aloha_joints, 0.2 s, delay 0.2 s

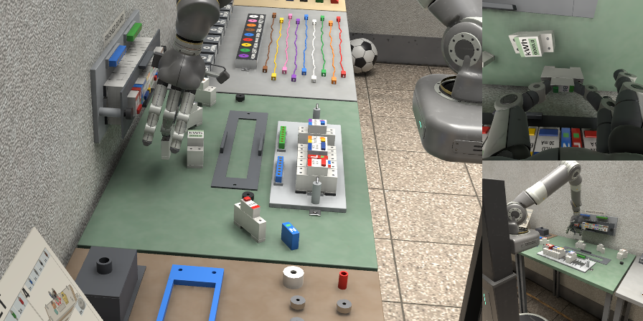R joints 37 48 49 97 -65 51 -71, 696 -21 125, 22 1 -97, -3 100 0, 37, tips 0 -32 175, 30 100 174, 0 28 177, -30 95 176. Torso joints 821. Camera 417 1530 837, 7 -89 -45, -100 -9 4
[0.646, 0.841, 0.851, 1.697, -1.133, 0.891, -1.240, 0.24, 0.000, -0.032, 0.175, 0.030, 0.100, 0.174, 0.000, 0.028, 0.177, -0.030, 0.095, 0.176, 0.821]

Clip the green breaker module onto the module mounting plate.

[0.831, 0.618, 0.925, 1.899, -1.026, 0.887, -1.056, 0.14, 0.000, -0.001, 0.163, 0.030, 0.097, 0.175, 0.000, -0.018, 0.154, -0.030, 0.094, 0.176, 0.822]
